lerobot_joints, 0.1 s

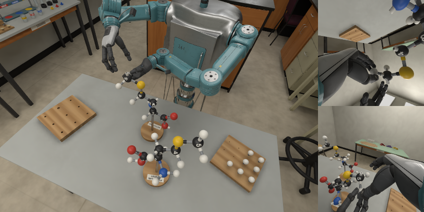R joints 91 40 -59 101 75 -68 58, 551 -87 383, 2 52 -86, 98 17 13, 88, tips 15 -5 124, 24 98 125, 6 98 125. L joints 78 2 -94 104 -16 -89 -56, 525 -78 312, 87 12 48, -46 57 68, 20, tips 15 -28 125, 24 -63 126, 6 -63 125. Torso joints 352. Base. Camera 918 338 779, -54 -35 -77, -59 81 5
{"right_j1.pos": 90.7, "right_j2.pos": 39.9, "right_j3.pos": -58.9, "right_j4.pos": 100.6, "right_j5.pos": 74.7, "right_j6.pos": -68.5, "right_j7.pos": 58.0, "right_grip.pos": 92, "right_thumb_x.pos": 15.1, "right_thumb_y.pos": -5.0, "right_thumb_z.pos": 124.2, "right_index_x.pos": 24.2, "right_index_y.pos": 98.3, "right_index_z.pos": 125.1, "right_middle_x.pos": 6.1, "right_middle_y.pos": 98.4, "right_middle_z.pos": 125.1, "left_j1.pos": 78.2, "left_j2.pos": 2.0, "left_j3.pos": -94.4, "left_j4.pos": 104.5, "left_j5.pos": -16.1, "left_j6.pos": -89.1, "left_j7.pos": -56.2, "left_grip.pos": 21, "left_thumb_x.pos": 14.6, "left_thumb_y.pos": -27.6, "left_thumb_z.pos": 124.6, "left_index_x.pos": 23.7, "left_index_y.pos": -63.2, "left_index_z.pos": 126.3, "left_middle_x.pos": 6.3, "left_middle_y.pos": -62.7, "left_middle_z.pos": 125.3, "t1.pos": 352.1, "forward.pos": 0.0, "left.pos": 0.0, "turn_left.pos": 0.0}

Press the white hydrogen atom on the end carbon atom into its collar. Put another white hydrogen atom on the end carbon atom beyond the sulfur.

{"right_j1.pos": 90.8, "right_j2.pos": 40.2, "right_j3.pos": -59.3, "right_j4.pos": 101.4, "right_j5.pos": 74.8, "right_j6.pos": -67.4, "right_j7.pos": 54.2, "right_grip.pos": 92, "right_thumb_x.pos": 15.0, "right_thumb_y.pos": -4.9, "right_thumb_z.pos": 124.2, "right_index_x.pos": 24.2, "right_index_y.pos": 98.3, "right_index_z.pos": 125.0, "right_middle_x.pos": 6.1, "right_middle_y.pos": 98.0, "right_middle_z.pos": 125.1, "left_j1.pos": 78.1, "left_j2.pos": 2.1, "left_j3.pos": -94.5, "left_j4.pos": 104.4, "left_j5.pos": -16.1, "left_j6.pos": -89.1, "left_j7.pos": -56.1, "left_grip.pos": 25, "left_thumb_x.pos": 14.5, "left_thumb_y.pos": -25.6, "left_thumb_z.pos": 124.6, "left_index_x.pos": 23.6, "left_index_y.pos": -64.3, "left_index_z.pos": 125.9, "left_middle_x.pos": 6.3, "left_middle_y.pos": -65.2, "left_middle_z.pos": 125.3, "t1.pos": 352.5, "forward.pos": 0.1, "left.pos": 0.3, "turn_left.pos": 0.0}
